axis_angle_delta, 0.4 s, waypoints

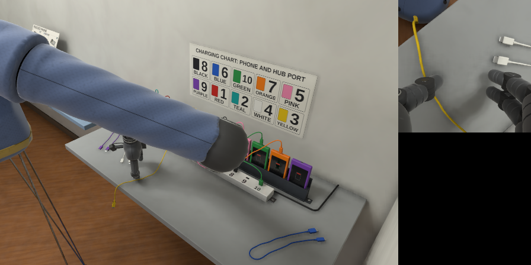R 498 -96 884, 15 22 -96, 55 79 26, 70, tips 0 -46 177, 15 46 178, -15 47 178. Base. Camera 35 -951 1661, 58 61 -54, 73 -69 1

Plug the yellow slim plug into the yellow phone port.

position: 0.6 -5.5 -0.1; rotation: 0.85 -0.50 0.18 0.3; gripper: 7.4; thumb: 0.0 -0.5 0.0; middle: 0.0 0.0 -0.1
base: 0.0 0.0 0.0
